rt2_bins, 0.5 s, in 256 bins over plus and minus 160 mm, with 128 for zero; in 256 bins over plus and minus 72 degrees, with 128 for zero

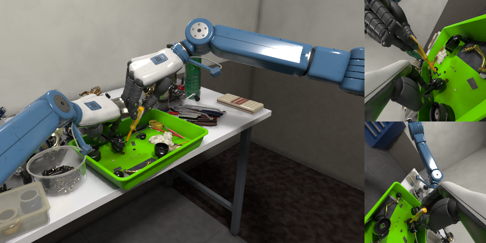R 841 -208 156, 36 22 -91, 4 97 25, 0, tips 21 52 176, 33 80 178, 8 65 173, -14 61 80, -31 59 72. L 954 -157 48, 48 -25 -84, -6 94 -32, 5, tips 21 -48 177, 23 -86 178, 8 -62 106, -14 -57 94, -30 -55 85. Camera 205 203 492, 66 -61 -44, -68 -73 0

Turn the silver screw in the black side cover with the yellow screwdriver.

0 128 128 128 128 128 128 255 128 128 128 128 128 128 128 128 128 128 128 128 128 128 128 126 132 132 123 127 142 255 128 120 126 129 135 126 128 128 122 128 128 124 128 127 125
